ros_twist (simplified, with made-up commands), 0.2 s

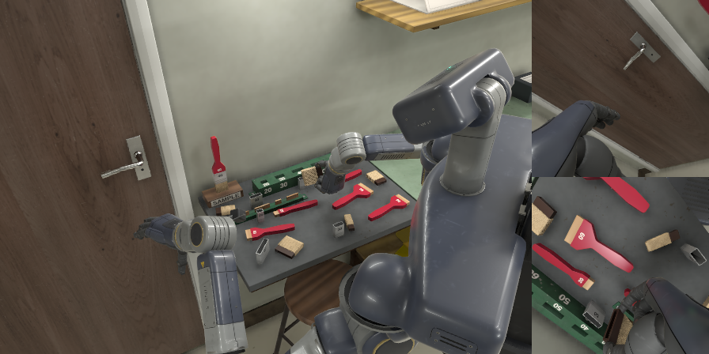R 463 -361 113, 83 -43 -37, -33 16 -93, 27, tips 15 18 124, 16 74 126, 6 45 62, -10 43 56, -22 42 51. L 578 180 230, 38 8 -92, -90 27 -35, 96, tips 15 12 123, 21 -106 124, 4 -106 125, -13 -107 122, -28 -104 102. Base. Camera -32 650 959, 45 -66 -60, -85 -52 -7

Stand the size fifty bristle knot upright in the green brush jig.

right_twist: {linear: {x: 0.033, y: -0.064, z: 0.014}, angular: {x: -0.65, y: 0.12, z: 0.30}}
right_gripper: {position: 0.012}
right_thumb: {thumb_x: 0.000, thumb_y: 0.000, thumb_z: 0.000}
right_index: {index_x: 0.000, index_y: 0.000, index_z: 0.000}
right_middle: {middle_x: 0.000, middle_y: 0.000, middle_z: 0.000}
right_ring: {ring_x: 0.000, ring_y: 0.000, ring_z: 0.000}
right_little: {little_x: 0.000, little_y: 0.000, little_z: 0.000}
left_twist: {linear: {x: 0.000, y: 0.000, z: 0.000}, angular: {x: 0.00, y: 0.00, z: 0.00}}
left_gripper: {position: 0.096}
left_thumb: {thumb_x: 0.000, thumb_y: 0.000, thumb_z: 0.000}
left_index: {index_x: 0.000, index_y: 0.000, index_z: 0.000}
left_middle: {middle_x: 0.000, middle_y: 0.000, middle_z: 0.000}
left_ring: {ring_x: 0.000, ring_y: 0.000, ring_z: 0.000}
left_little: {little_x: 0.000, little_y: 0.000, little_z: 0.000}
cmd_vel: {linear: {x: 0.000, y: 0.000}, angular: {z: 0.00}}
